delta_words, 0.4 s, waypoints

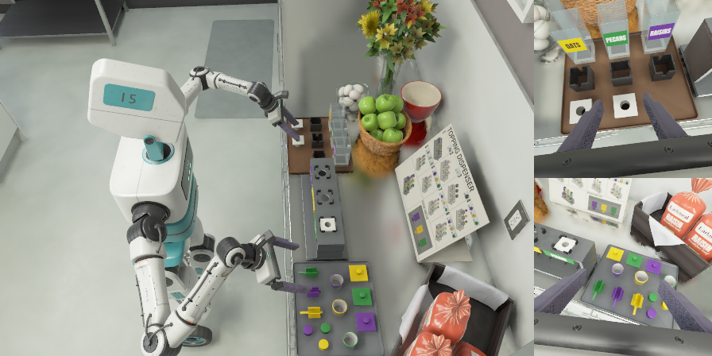R 53 1138 542, 71 69 15, 21 0 -98, 128. L 70 1273 1232, 57 82 1, 1 0 -100, 70. Base. Camera 2283, -3 79 61, 100 4 0

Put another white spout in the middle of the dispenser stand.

R right 0 L right 11 down 50 near 1 tipaway 0 B500500500
